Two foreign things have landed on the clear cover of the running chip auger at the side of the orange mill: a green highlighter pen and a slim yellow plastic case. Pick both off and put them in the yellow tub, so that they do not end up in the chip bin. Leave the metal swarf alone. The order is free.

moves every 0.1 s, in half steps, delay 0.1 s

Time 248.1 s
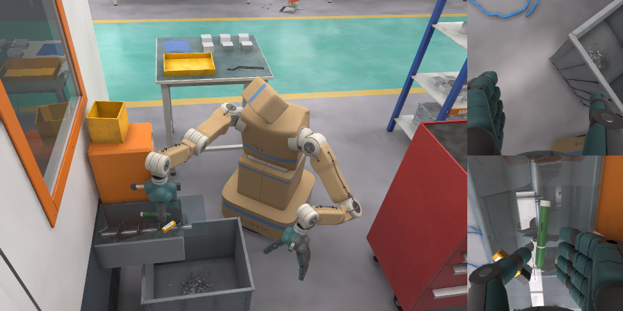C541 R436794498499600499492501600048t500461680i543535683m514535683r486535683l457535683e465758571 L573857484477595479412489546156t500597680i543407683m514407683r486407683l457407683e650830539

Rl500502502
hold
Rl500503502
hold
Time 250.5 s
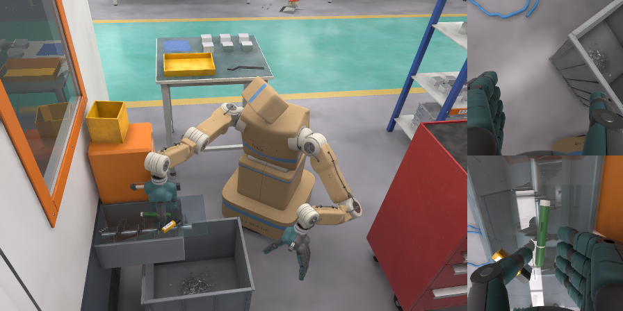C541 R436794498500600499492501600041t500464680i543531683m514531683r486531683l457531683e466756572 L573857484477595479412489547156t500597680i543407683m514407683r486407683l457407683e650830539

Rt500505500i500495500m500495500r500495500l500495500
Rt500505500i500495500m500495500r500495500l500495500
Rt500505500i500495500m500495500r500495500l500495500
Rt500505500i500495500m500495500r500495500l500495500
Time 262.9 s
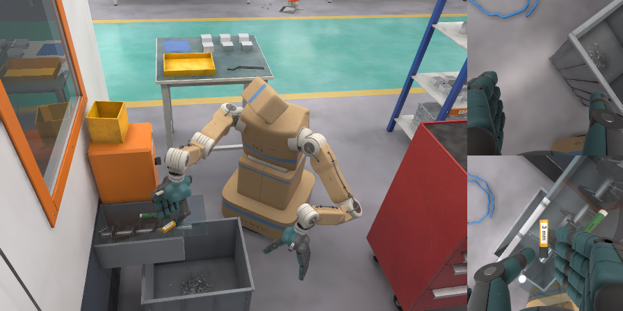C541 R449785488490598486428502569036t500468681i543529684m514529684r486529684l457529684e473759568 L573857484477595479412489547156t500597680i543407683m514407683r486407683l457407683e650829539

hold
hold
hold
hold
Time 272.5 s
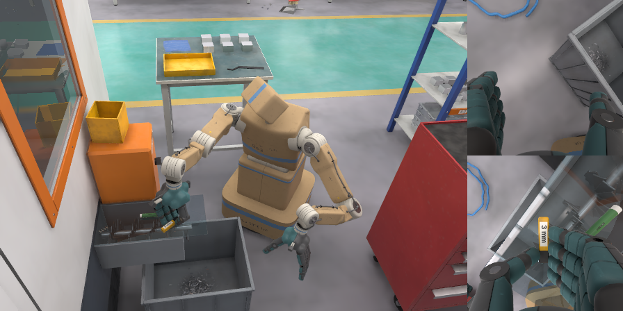C541 R449793489495600493427501568013t500477680i543516683m514516683r486516683l457516683e473758568 L573857484477595479412489546156t500597680i543407683m514407683r486407683l457407683e650830539

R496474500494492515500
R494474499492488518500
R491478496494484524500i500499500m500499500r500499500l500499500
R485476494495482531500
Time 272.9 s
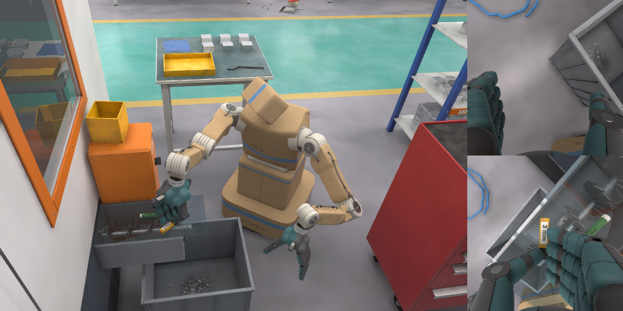C541 R448788487486598488423497564003t500483678i543512682m514512682r486512682l457512682e474761568 L573857484477595479412489547156t500597680i543407683m514407683r486407683l457407683e650829539

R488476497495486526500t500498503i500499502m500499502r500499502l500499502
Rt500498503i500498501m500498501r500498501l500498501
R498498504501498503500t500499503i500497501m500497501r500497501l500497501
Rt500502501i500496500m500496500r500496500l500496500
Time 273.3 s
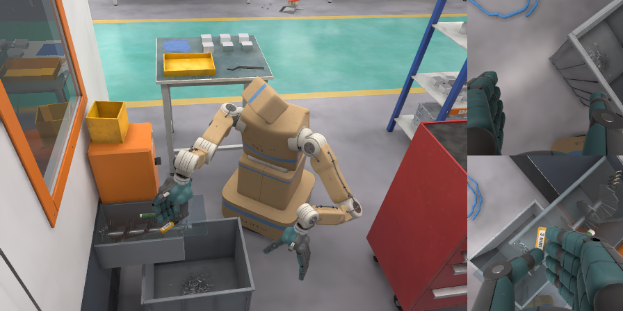C541 R445784485471594483419485556002t500483679i543511683m514511683r486511683l457511683e476765566 L573857484477595479412489547156t500597680i543407683m514407683r486407683l457407683e650829539

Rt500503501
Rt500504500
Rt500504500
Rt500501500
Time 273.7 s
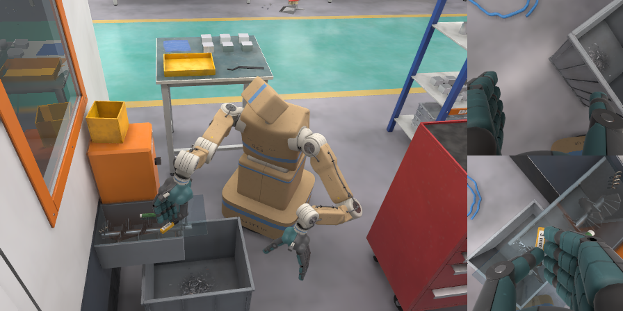C541 R445784485471594484419484556000t500485680i543508683m514508683r486508683l457508683e476765566 L573857484477595479412489547156t500597680i543407683m514407683r486407683l457407683e650829539

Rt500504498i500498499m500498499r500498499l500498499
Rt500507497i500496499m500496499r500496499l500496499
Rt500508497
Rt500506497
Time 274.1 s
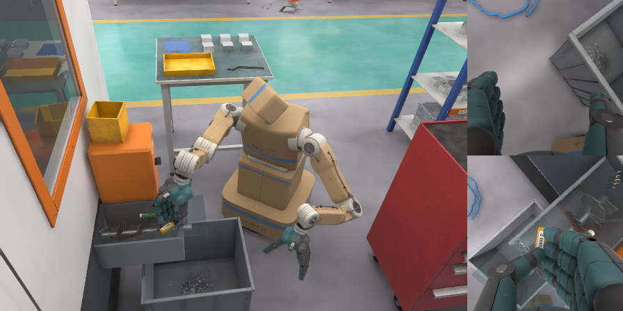C541 R445784485471594484419484556000t500488679i543507683m514507683r486507683l457507683e476765566 L573857484477595479412489547156t500597680i543407683m514407683r486407683l457407683e650829539

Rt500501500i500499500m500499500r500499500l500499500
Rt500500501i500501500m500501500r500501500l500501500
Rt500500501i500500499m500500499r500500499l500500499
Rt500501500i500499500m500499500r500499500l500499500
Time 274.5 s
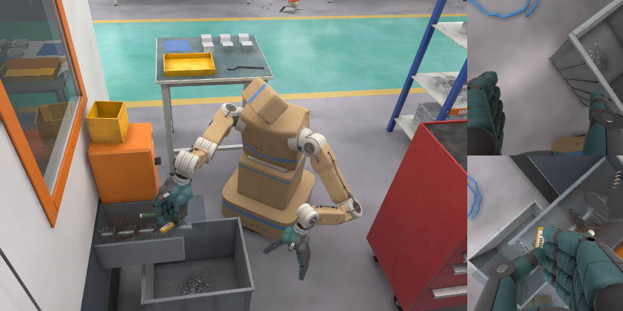C541 R445784485471594484419484556000t500488680i543507683m514507683r486507683l457507683e476765566 L573857484477595479412489546156t500597680i543407683m514407683r486407683l457407683e650829539

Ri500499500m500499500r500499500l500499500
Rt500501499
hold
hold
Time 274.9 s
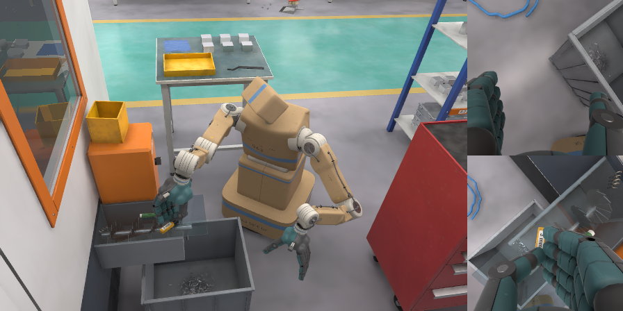C541 R445784485471594484419484556000t500488680i543507683m514507683r486507683l457507683e476765566 L573857484477595479412489547156t500597680i543407683m514407683r486407683l457407683e650829539

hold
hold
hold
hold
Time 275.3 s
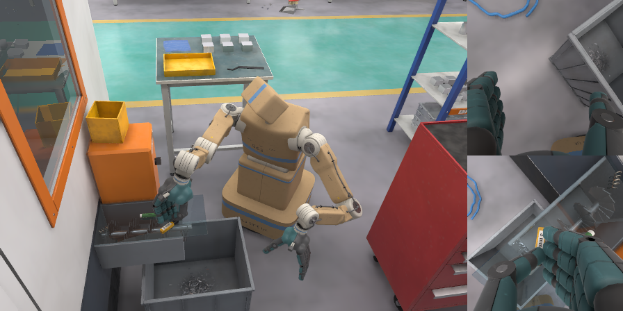C541 R445784485471594484419485556000t500488680i543507683m514507683r486507683l457507683e476765566 L573857484477595479412489546156t500597680i543407683m514407683r486407683l457407683e650829539

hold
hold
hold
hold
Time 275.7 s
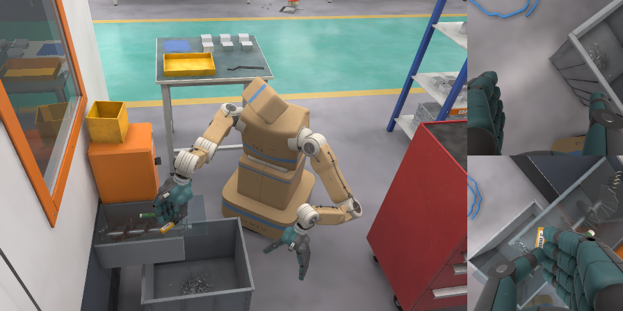C541 R445784485471594484419485556000t500488680i543507683m514507683r486507683l457507683e476765566 L573857484477595479412489547156t500597680i543407683m514407683r486407683l457407683e650829539

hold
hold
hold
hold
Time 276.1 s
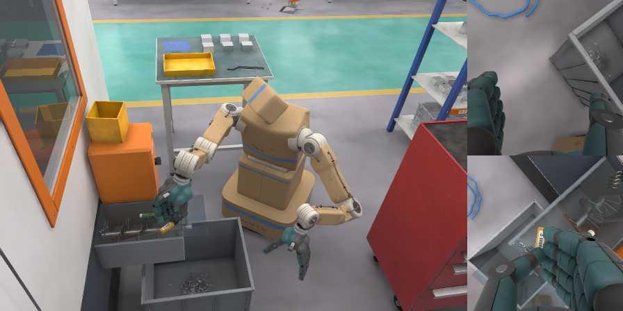C541 R445784485471594484419485556000t500488680i543507683m514507683r486507683l457507683e476765566 L573857484477595479412489547156t500597680i543407683m514407683r486407683l457407683e650829539

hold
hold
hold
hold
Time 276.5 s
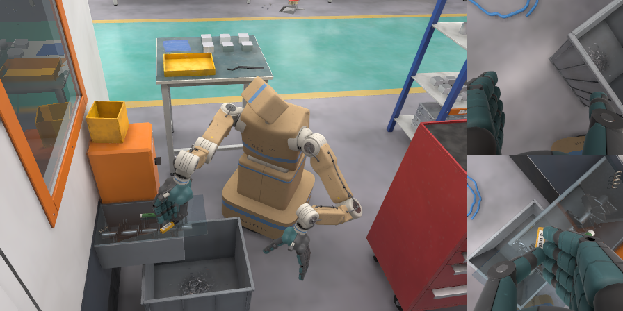C541 R445784485471594484419485556000t500488680i543507683m514507683r486507683l457507683e476765566 L573857484477595479412489547156t500597680i543407683m514407683r486407683l457407683e650829539

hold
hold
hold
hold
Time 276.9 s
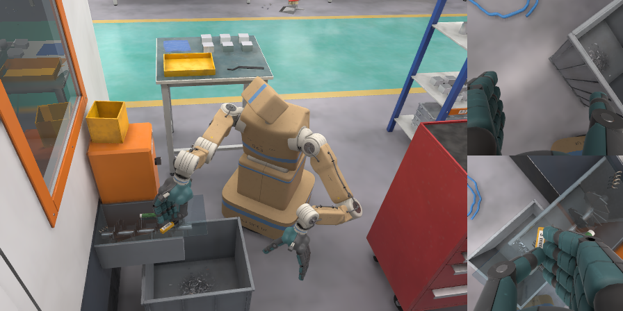C541 R445784485471594484419484556000t500488680i543507683m514507683r486507683l457507683e476765566 L573857484477595479412489547156t500597680i543407683m514407683r486407683l457407683e650829539

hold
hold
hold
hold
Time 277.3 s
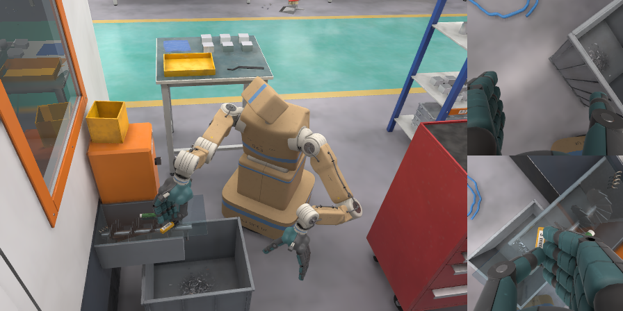C541 R445784485471594484419484556000t500488680i543507683m514507683r486507683l457507683e476765566 L573857484477595479412489547156t500597680i543407683m514407683r486407683l457407683e650829539

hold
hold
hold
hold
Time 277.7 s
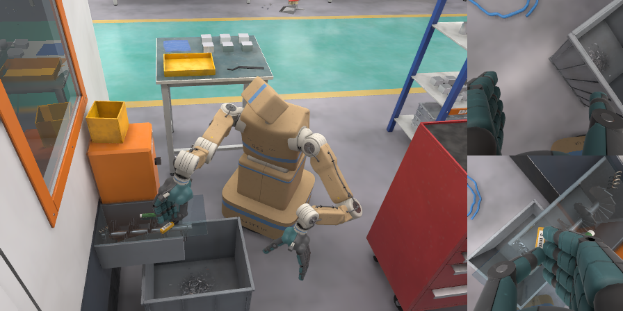C541 R445784485471594484419484556000t500488680i543507683m514507683r486507683l457507683e476765566 L573857484477595479412489547156t500597680i543407683m514407683r486407683l457407683e650829539

Rt500500499i500501500m500501500r500501500l500501500
R501498507499502497500t500493500i500509500m500508500r500508500l500509500
R501496507498504495500t500484501i500513500m500511500r500511500l500513500
R501496507499504493500t500481501i500519500m500517500r500517500l500519500
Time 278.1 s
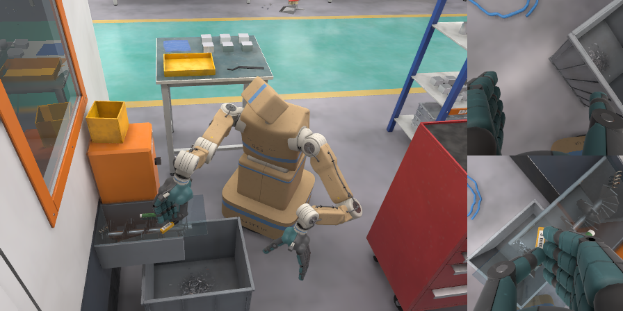C541 R445784485472594484419485556000t500487679i543508683m514508683r486508683l457508683e476765566 L573857484477595479412489547156t500597680i543407683m514407683r486407683l457407683e650829539

R503496508500504491500m500514500r500514500
R502498510498506490500i500511500m500511500r500511500l500511500
R502498510498508490500
R502498510499508488500
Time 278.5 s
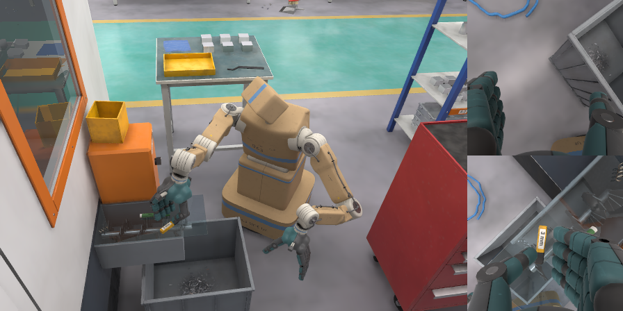C541 R446784486477596484420491560029t500471681i543526683m514526683r486526683l457526683e474762567 L573857484477595479412489547156t500597680i543407683m514407683r486407683l457407683e650829539

R505496509499506488500
R502496510498506490500
R502498510498506490500
R502500510500506491500
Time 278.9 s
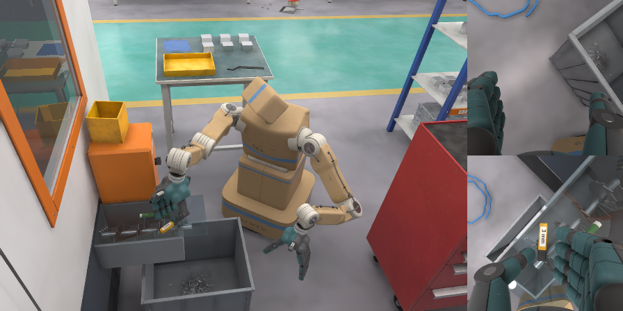C541 R446784486484597484424498565034t500468681i543528684m514528684r486528684l457528684e473759568 L573857484477595479412489547156t500597680i543407683m514407683r486407683l457407683e650829539

R503498508501504494500
R503496508499502497500
hold
hold
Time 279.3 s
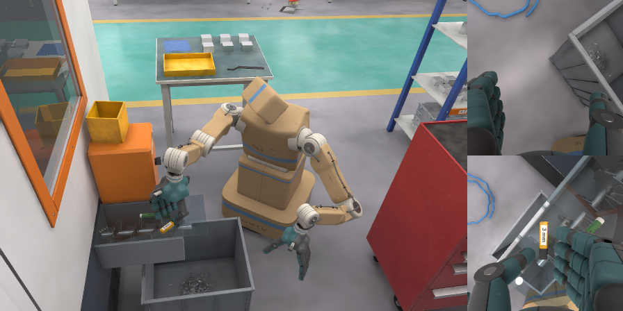C541 R447784486488598484425501567034t500468681i543528684m514528684r486528684l457528684e473758568 L573857484477595479412489547156t500597680i543407683m514407683r486407683l457407683e650829539

hold
hold
hold
hold
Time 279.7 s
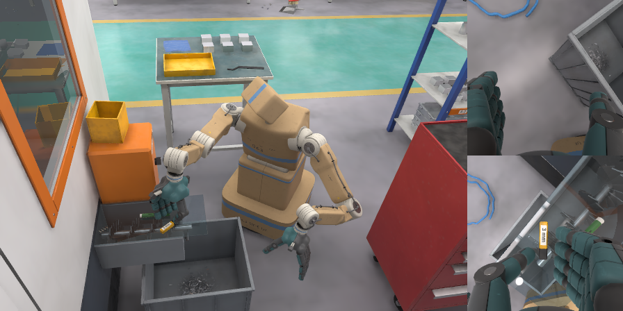C541 R447784486488598484425501567034t500468681i543528684m514528684r486528684l457528684e473758568 L573857484477595479412489547156t500597680i543407683m514407683r486407683l457407683e650829539

hold
hold
hold
hold
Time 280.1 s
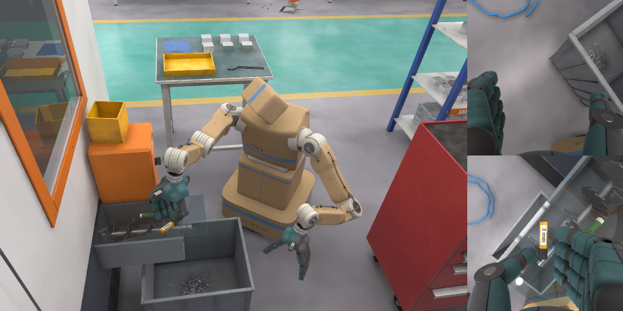C541 R447784486488598484425501567034t500468681i543528684m514528684r486528684l457528684e473758568 L573857484477595479412489547156t500597680i543407683m514407683r486407683l457407683e650829539

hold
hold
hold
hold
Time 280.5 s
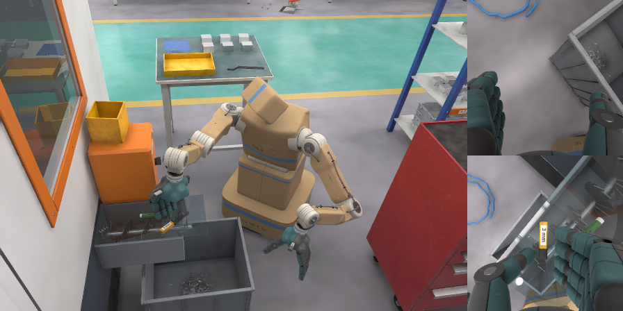C541 R447784486488598484425501567034t500468681i543528684m514528684r486528684l457528684e473758568 L573857484477595479412489547156t500597680i543407683m514407683r486407683l457407683e650829539

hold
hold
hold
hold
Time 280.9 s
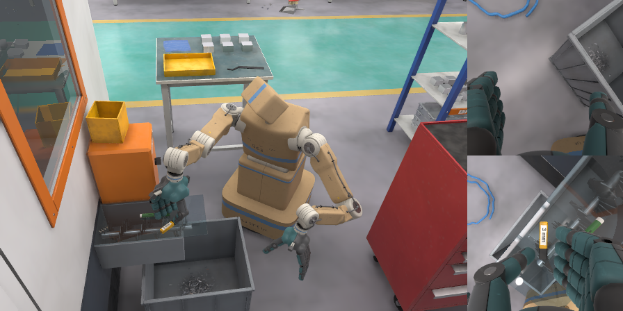C541 R447784486488598484425501567034t500468681i543528684m514528684r486528684l457528684e473758568 L573857484477595479412489547156t500597680i543407683m514407683r486407683l457407683e650829539

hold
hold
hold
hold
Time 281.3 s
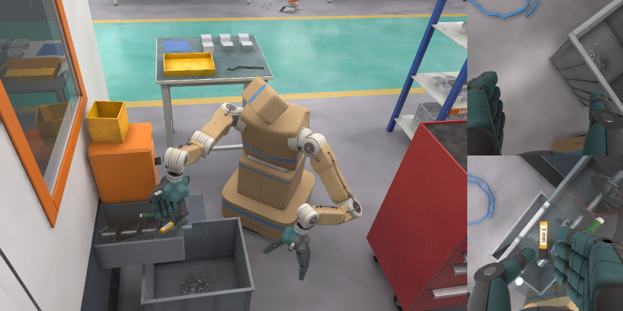C541 R447784486488598484425501567034t500468681i543528684m514528684r486528684l457528684e473758568 L573857484477595479412489547156t500597680i543407683m514407683r486407683l457407683e650829539

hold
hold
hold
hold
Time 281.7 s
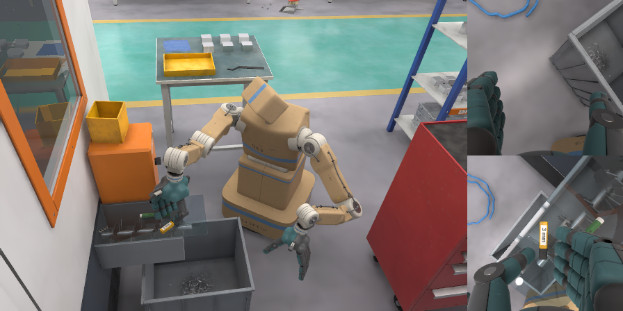C541 R447784486488598484425501567034t500468681i543528684m514528684r486528684l457528684e473758568 L573857484477595479412489547156t500597680i543407683m514407683r486407683l457407683e650829539

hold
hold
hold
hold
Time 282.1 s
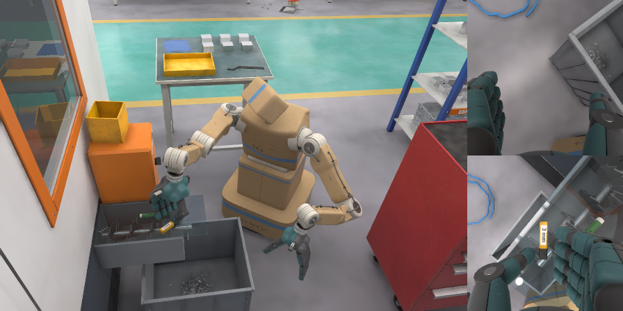C541 R447784486488598484425501567034t500468681i543528684m514528684r486528684l457528684e473758568 L573857484477595479412489547156t500597680i543407683m514407683r486407683l457407683e650829539

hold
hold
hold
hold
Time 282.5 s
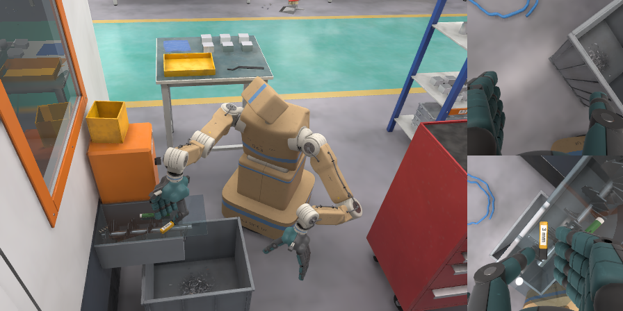C541 R447784486488598484425501567034t500468681i543528684m514528684r486528684l457528684e473758568 L573857484477595479412489547156t500597680i543407683m514407683r486407683l457407683e650829539

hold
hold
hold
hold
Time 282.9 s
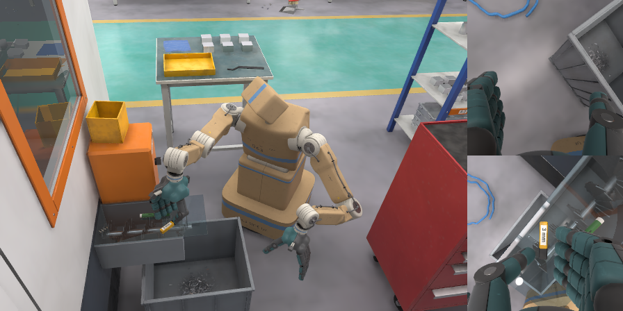C541 R447784486488598484425501567034t500468681i543528684m514528684r486528684l457528684e473758568 L573857484477595479412489547156t500597680i543407683m514407683r486407683l457407683e650829539

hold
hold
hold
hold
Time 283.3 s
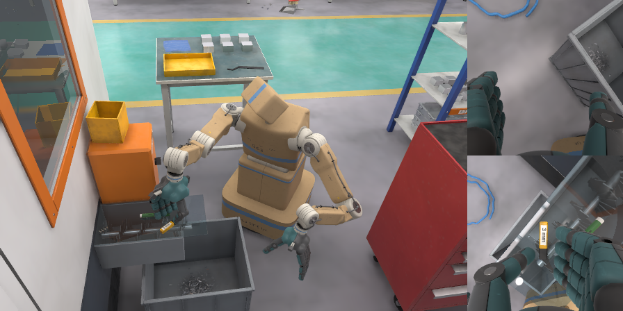C541 R447784486488598484425501567034t500468681i543528684m514528684r486528684l457528684e473758568 L573857484477595479412489547156t500597680i543407683m514407683r486407683l457407683e650829539

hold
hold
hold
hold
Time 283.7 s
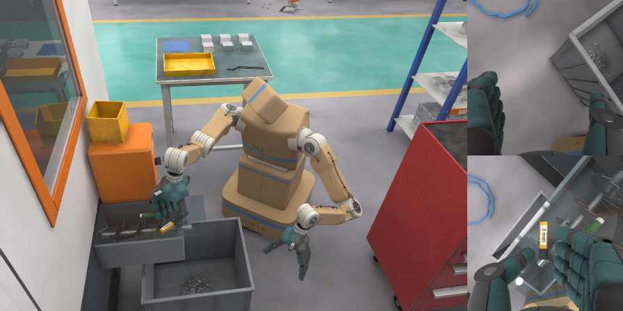C541 R447784486488598484425501567034t500468681i543528684m514528684r486528684l457528684e473758568 L573857484477595479412489547156t500597680i543407683m514407683r486407683l457407683e650829539

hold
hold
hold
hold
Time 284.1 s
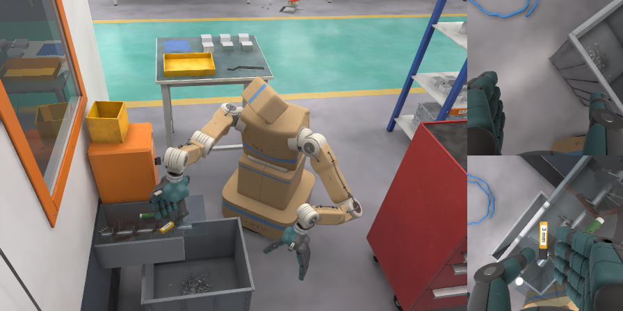C541 R447784486488598484425501567034t500468681i543528684m514528684r486528684l457528684e473758568 L573857484477595479412489547156t500597680i543407683m514407683r486407683l457407683e650829539

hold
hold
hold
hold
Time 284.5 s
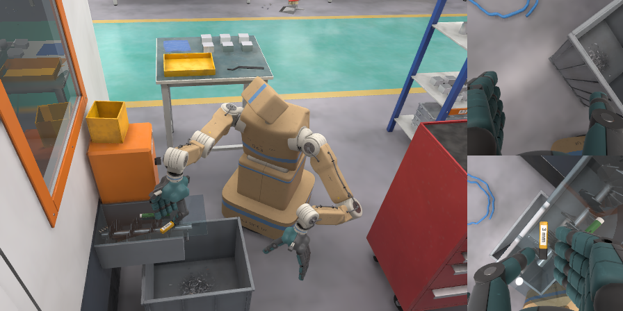C541 R447784486488598484425501567034t500468681i543528684m514528684r486528684l457528684e473758568 L573857484477595479412489547156t500597680i543407683m514407683r486407683l457407683e650829539

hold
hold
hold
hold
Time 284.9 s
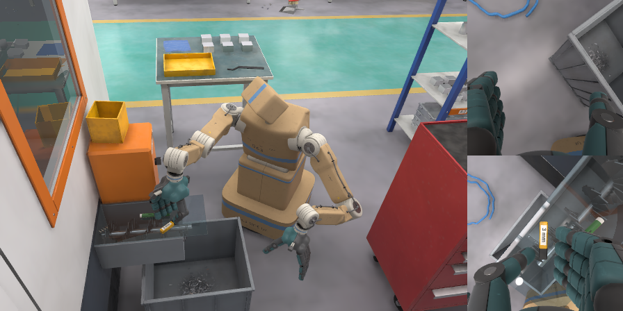C541 R447784486488598484425501567034t500468681i543528684m514528684r486528684l457528684e473758568 L573857484477595479412489547156t500597680i543407683m514407683r486407683l457407683e650829539

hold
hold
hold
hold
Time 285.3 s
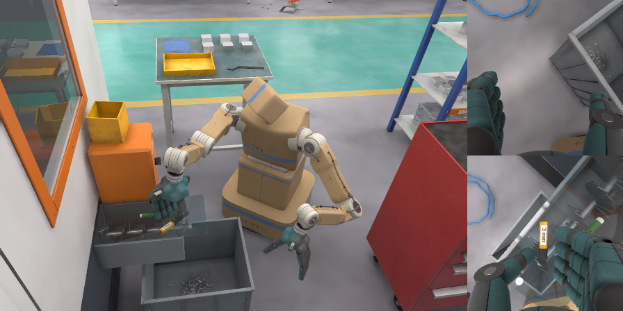C541 R447784486488598484425501567034t500468681i543528684m514528684r486528684l457528684e473758568 L573857484477595479412489547156t500597680i543407683m514407683r486407683l457407683e650829539

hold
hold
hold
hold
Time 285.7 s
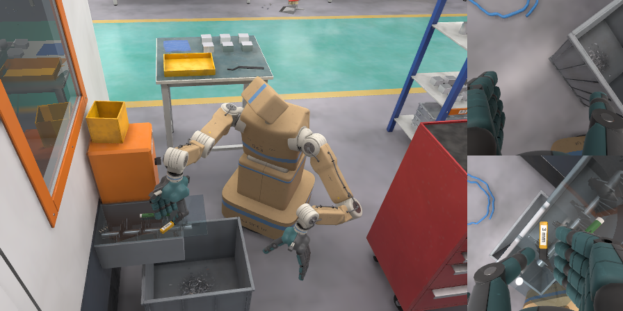C541 R447784486488598484425501567034t500468681i543528684m514528684r486528684l457528684e473758568 L573857484477595479412489547156t500597680i543407683m514407683r486407683l457407683e650829539

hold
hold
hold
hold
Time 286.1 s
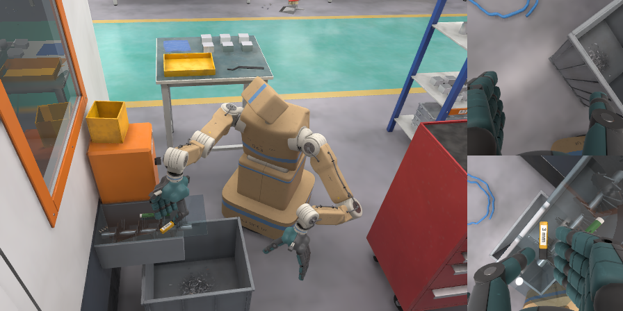C541 R447784486488598484425501567034t500468681i543528684m514528684r486528684l457528684e473758568 L573857484477595479412489547156t500597680i543407683m514407683r486407683l457407683e650829539

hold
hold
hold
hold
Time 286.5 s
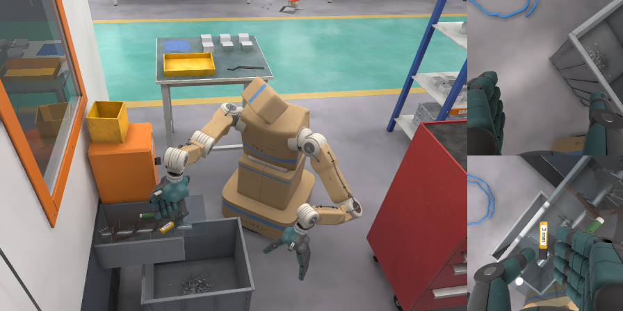C541 R447784486488598484425501567034t500468681i543528684m514528684r486528684l457528684e473758568 L573857484477595479412489547156t500597680i543407683m514407683r486407683l457407683e650829539

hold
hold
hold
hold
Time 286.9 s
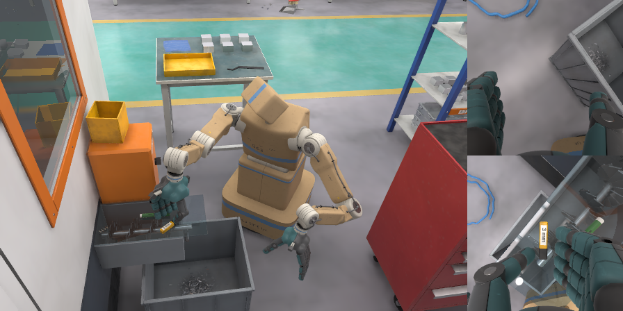C541 R447784486488598484425501567034t500468681i543528684m514528684r486528684l457528684e473758568 L573857484477595479412489547156t500597680i543407683m514407683r486407683l457407683e650829539

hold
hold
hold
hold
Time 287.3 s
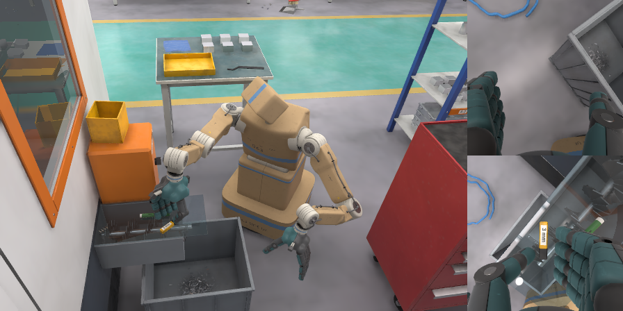C541 R447784486488598484425501567034t500468681i543528684m514528684r486528684l457528684e473758568 L573857484477595479412489547156t500597680i543407683m514407683r486407683l457407683e650829539

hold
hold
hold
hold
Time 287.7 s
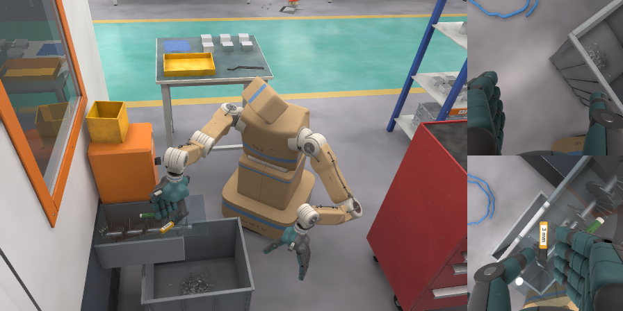C541 R447784486488598484425501567034t500468681i543528684m514528684r486528684l457528684e473758568 L573857484477595479412489547156t500597680i543407683m514407683r486407683l457407683e650829539

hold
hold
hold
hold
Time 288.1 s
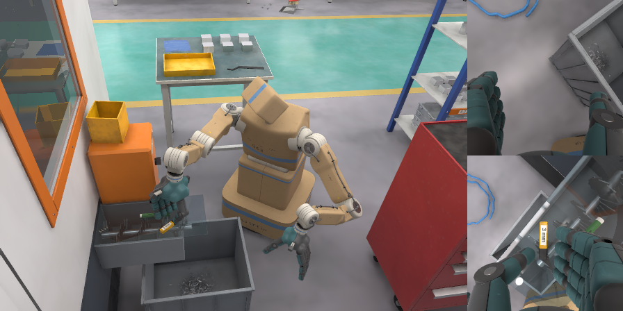C541 R447784486488598484425501567034t500468681i543528684m514528684r486528684l457528684e473758568 L573857484477595479412489547156t500597680i543407683m514407683r486407683l457407683e650829539

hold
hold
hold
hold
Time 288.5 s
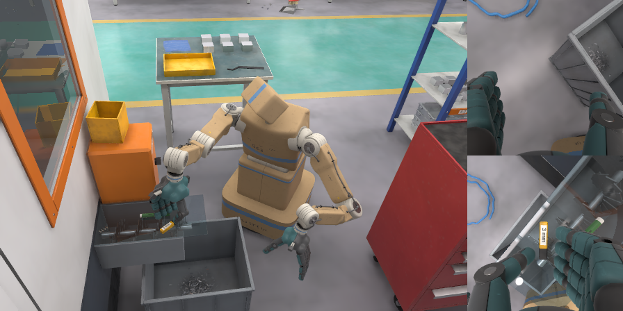C541 R447784486488598484425501567034t500468681i543528684m514528684r486528684l457528684e473758568 L573857484477595479412489547156t500597680i543407683m514407683r486407683l457407683e650829539

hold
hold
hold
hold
